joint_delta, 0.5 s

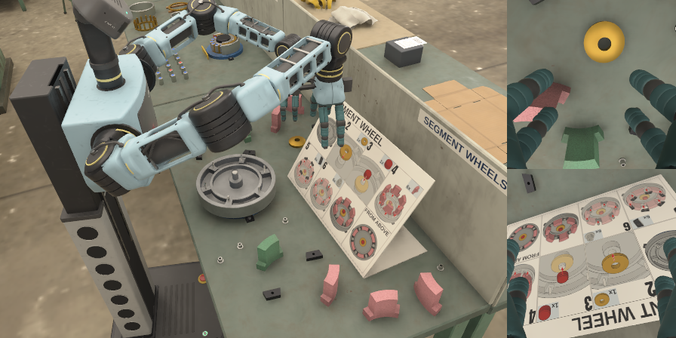R joints 120 18 -107 60 -62 98 130, 556 -121 302, 0 0 -100, 0 100 0, 112, tips 19 -66 131, 19 66 131, -19 66 131, -19 -66 131. L joints 109 43 -116 89 104 -78 117, 526 235 121, 0 0 -100, -23 -97 0, 60, tips 19 38 131, 19 -38 131, -19 -38 131, -19 38 131. Torso joints 674. Base. Camera 332 -962 919, 4 76 -65, 99 -11 -7

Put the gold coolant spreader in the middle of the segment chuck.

R501501500502500500501500 L427437501446475554490499t500500500i500500499m500500499r500500499 B500500500
